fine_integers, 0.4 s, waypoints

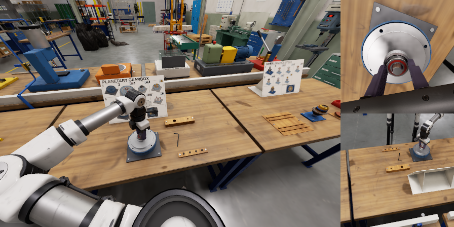R 590 224 112, -7 5 -100, -61 -79 0, 41. Base. Camera 252 13 606, 72 12 -68, 16 -99 0
58958,22386,11222,-29468,10082,1302,4118,0,0,0

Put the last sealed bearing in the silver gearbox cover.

58976,22390,10672,-29472,10086,1319,3121,13,-2,0
